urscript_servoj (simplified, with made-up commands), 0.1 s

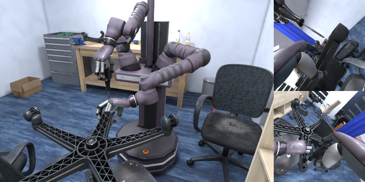R joints -71 57 -64 89 15 36 27, 648 -13 1077, -2 0 -100, 98 -20 -2, 28, tips 15 19 139, 23 61 141, 6 63 140, -9 37 57, -23 36 52. L joints 38 72 60 89 -4 13 -100, 723 2 884, 46 -45 -77, -19 80 -57, 44, tips 15 -9 140, 24 -66 142, 6 -70 141, -9 -36 58, -23 -36 52. Torso joints 541. Camera 1364 404 1370, -86 -32 -41, -34 94 0
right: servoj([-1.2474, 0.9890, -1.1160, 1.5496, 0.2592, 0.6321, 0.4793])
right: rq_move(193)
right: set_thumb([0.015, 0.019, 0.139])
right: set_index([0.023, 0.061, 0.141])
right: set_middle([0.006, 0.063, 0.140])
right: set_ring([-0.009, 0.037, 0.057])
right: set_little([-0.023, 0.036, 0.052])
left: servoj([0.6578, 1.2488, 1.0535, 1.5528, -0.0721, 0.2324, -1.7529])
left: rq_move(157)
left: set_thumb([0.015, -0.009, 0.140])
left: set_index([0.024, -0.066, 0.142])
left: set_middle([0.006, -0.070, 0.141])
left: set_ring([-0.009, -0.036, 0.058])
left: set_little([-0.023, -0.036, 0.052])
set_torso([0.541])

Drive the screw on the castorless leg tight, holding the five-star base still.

right: servoj([-0.9814, 0.6638, -0.7181, 1.5961, 0.2116, 0.5065, -0.1655])
right: rq_move(227)
right: set_thumb([0.016, 0.045, 0.132])
right: set_index([0.022, 0.048, 0.136])
right: set_middle([0.006, 0.050, 0.135])
left: servoj([0.6554, 1.2442, 1.0511, 1.5537, -0.0717, 0.2319, -1.7509])
left: rq_move(190)
left: set_thumb([0.015, -0.040, 0.133])
left: set_index([0.022, -0.051, 0.137])
left: set_middle([0.005, -0.054, 0.136])
left: set_ring([-0.009, -0.037, 0.058])
